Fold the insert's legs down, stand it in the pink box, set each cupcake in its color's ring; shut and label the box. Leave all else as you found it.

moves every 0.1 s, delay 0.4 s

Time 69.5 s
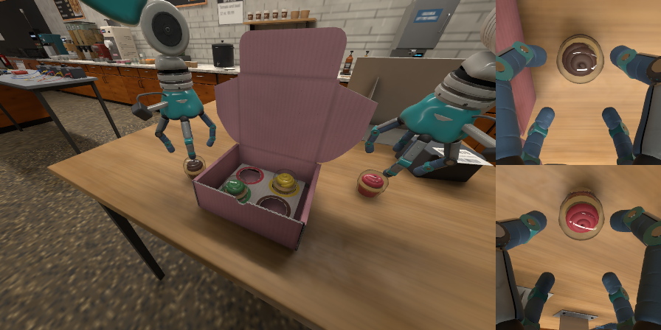C534 R573544320498597524424483563073t500457623i543500623m500543623r457500623e628478261 L463548339500600500406500467073t500543623i543500623m500457623r457500623e414453304 E505536

hold
Lt500496500i496500500m500504500r504500500
L500498500t500488500i489500500m500511500r511500500
Lt500496500i494500500m500506500r506500500
Lt500498500i498500500m500502500r502500500
Lt500498500i498500500m500502500r502500500
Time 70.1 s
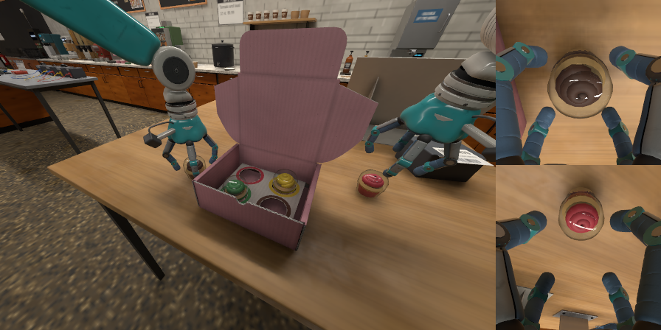C534 R573544320498597524424483562073t500457623i543500623m500543623r457500623e628478261 L463559340500600500406500467071t500543623i542500623m500458623r457500623e416463305 E505536

Lt500495499i494500499m500506499r506500499
Lt500497500i497500500m500503500r503500500
Lt500498500i497500500m500503500r503500500
Lt500495499i493500498m500508498r508500498
Lt500492498i488500497m500512497r512500497
Li489500497
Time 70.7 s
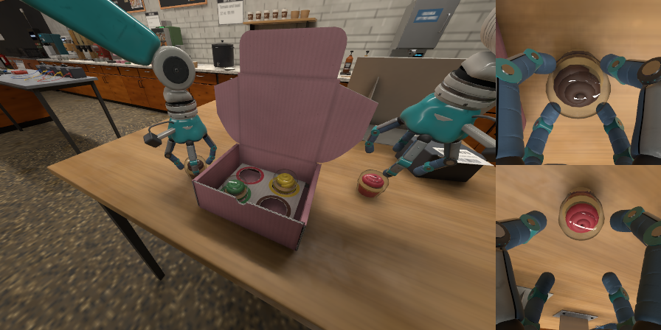C534 R573544320498597524424483562073t500457623i543500623m500543623r457500623e628478261 L463559340500600500406500467053t500533623i533500623m500467623r467500623e416463305 E505536

hold
Lr510500497
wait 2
L501482498e499486499
L504465495e498474498
L510455491e497469496
L515455487500501500500e500472496
L521458483e506473496
L527465479499502500500e512477497
L534477475e519485499
